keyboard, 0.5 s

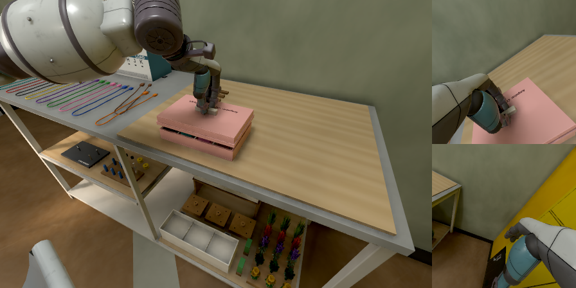R 704 131 -84, 0 100 0, 64 0 77, 119, tips 21 -14 152, 30 130 154, 6 130 155. L -26 267 503, 1 100 3, -45 3 -89, 9, tips 22 -43 153, 30 -72 154, 6 -72 154. Base. Head 40 39. Camera 379, 0 63 78, 100 0 0

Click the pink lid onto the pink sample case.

L> f16 x9
